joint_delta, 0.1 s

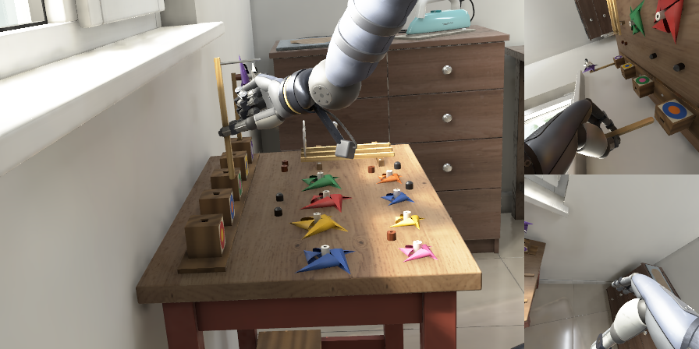R joints 77 49 -50 113 61 -99 50, 545 -226 419, 0 0 -100, 100 0 0, 96, tips 15 -12 123, 21 106 124, 4 106 125, -13 107 122, -28 104 102. L joints 46 88 -93 101 -78 -33 86, 508 513 169, 78 52 -36, -57 82 -4, 0, tips 15 -37 124, 16 -57 126, 7 -44 65, -10 -42 57, -22 -41 52. Torso joints 717. Base. Camera -214 1243 393, 64 -71 -29, -76 -65 -8

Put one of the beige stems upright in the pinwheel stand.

R500501501500501499500500t500500500 L573463421437467487542500t501493498i501507498m500500500r500500500l500500500 B500500500
